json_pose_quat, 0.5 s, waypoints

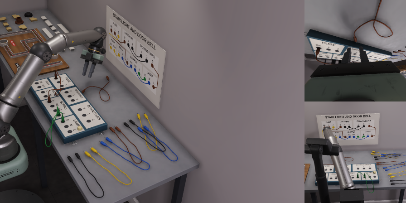R 552 143 93, -46 -28 -84, 52 -85 0, 26. Base. Camera -154 -1389 1168, 49 64 -59, 83 -55 9
{"arm": {"position": [0.552, 0.143, 0.093], "rotation": [0.076, 0.923, 0.260, -0.273], "gripper": 0.026}, "base": [0.000, 0.000, 0.000]}

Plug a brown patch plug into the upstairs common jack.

{"arm": {"position": [0.522, 0.123, 0.046], "rotation": [0.120, 0.877, 0.294, -0.361]}}
